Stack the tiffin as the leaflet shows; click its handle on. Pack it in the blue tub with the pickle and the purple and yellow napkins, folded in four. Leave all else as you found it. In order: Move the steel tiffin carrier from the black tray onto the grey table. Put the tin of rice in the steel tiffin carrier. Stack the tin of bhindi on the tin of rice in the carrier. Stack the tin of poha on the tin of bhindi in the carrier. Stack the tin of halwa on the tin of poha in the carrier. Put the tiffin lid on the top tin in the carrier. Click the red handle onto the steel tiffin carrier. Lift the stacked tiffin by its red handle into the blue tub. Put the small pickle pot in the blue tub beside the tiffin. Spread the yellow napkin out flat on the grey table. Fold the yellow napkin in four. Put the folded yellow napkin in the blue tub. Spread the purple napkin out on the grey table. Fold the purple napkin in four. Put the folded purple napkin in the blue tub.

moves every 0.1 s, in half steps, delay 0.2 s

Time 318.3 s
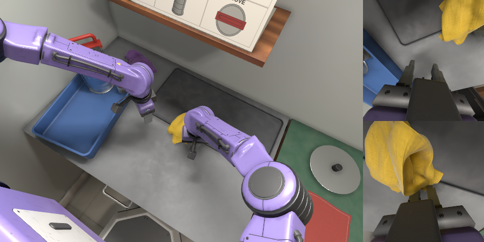C563 R520699323499600500600501496017e544592262 L475677344500600500545500411046e403580336

hold
R503506495498500499496
hold
R503506495498500500497
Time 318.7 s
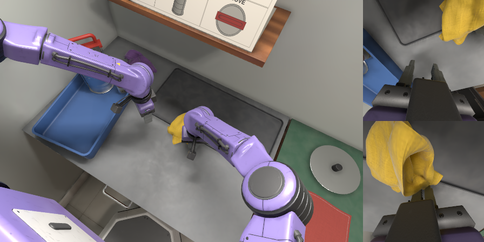C563 R520699323500600501600500496005e544591262 L475677344500600500545500411046e403580336

hold
hold
hold
hold
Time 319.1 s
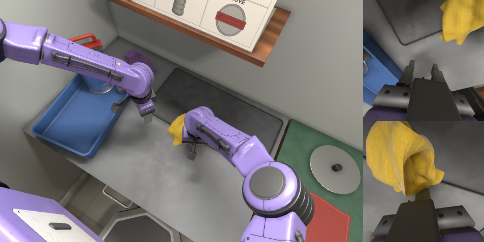C563 R521699323499600501600501496000e544591262 L475677344500600500545500411046e403580336

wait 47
R501508496
R501506496
hold
hold
R500500500500500500500
R501500498
R501500496
R501494496
R501486494
R501476496
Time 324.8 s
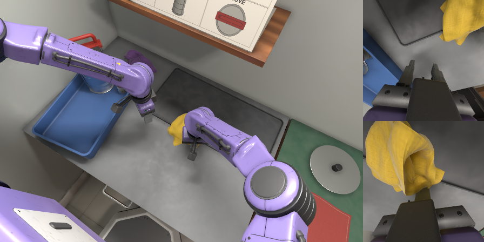C563 R521699323499600501600501496000e545591262 L475677344500600500545500411046e403580336

R501472496
R501470496
R501474496
R501480496
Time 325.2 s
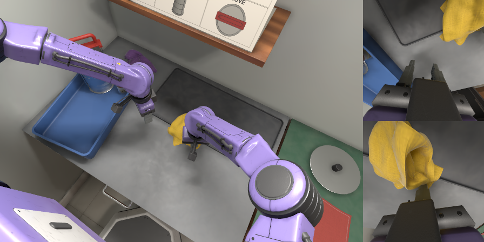C563 R521696322500600501600500496000e546587261 L475677344500600500545500411046e403580336

R499486496
hold
R500496500
hold
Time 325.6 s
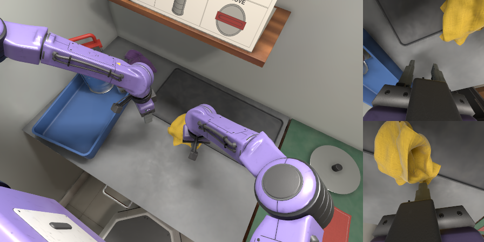C563 R521692321499600501600501496000e547584261 L475677344500600500545500411046e403580336

hold
R501500504500500498536
R499500506
R500500508
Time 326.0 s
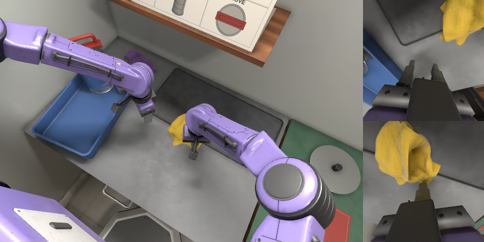C563 R521692321499600501600501496000e547584261 L475677344500600500545500411046e403580336

R498500511
hold
hold
hold
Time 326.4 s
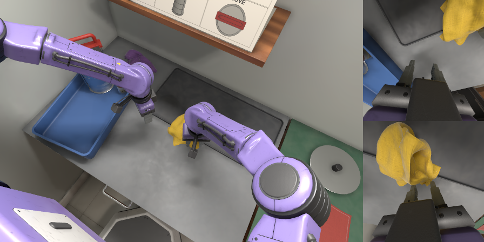C563 R521692323500600500600500496036e546584261 L475677344500600500545500411046e403580336

hold
R502500500500496500494
R501500498500490500500
R505500495500482500500
R505498495500474502500
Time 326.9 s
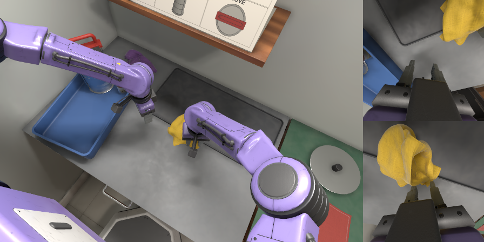C563 R521692323500600500600500497030e545585262 L475677344500600500545500411046e403580336

R509498494500464500500e518504490
R508498492500458500500e520508489
R510498489500454500500
R510496489500452500500
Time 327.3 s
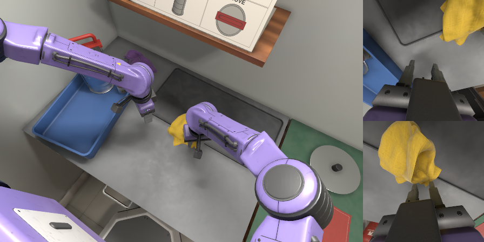C563 R522691322500600501599500513030e547585261 L475677344500600500545500411046e403580336

R510498489498452500500
R508498490500452500500
R508498490500454500500
R508498492500454500500
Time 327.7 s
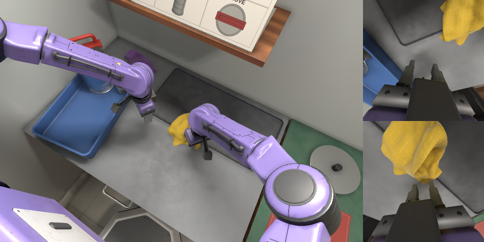C563 R523691320500600500592500539030e550585259 L475677344500600500545500411046e403579336

R509500496500454500500
R505504497500452500500e511516493
R502510500500454500500
R501514504500454500500
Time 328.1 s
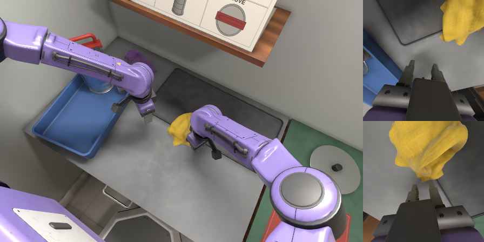C563 R525691319500600500578500562030e553586258 L475677344500600500545500411046e403579336

R499520504500460500500
R498522507500466500500
R497524505500478500500
R499522504500486500500
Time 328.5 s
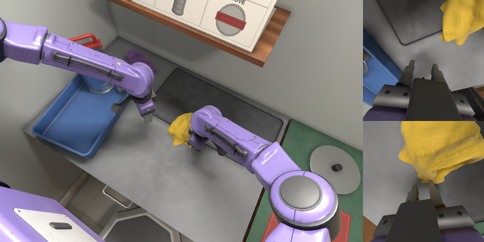C563 R525693320500600500560500580030e553589257 L475677344500600500545500411046e403580336

R499520502
R500514500
R500508500
hold
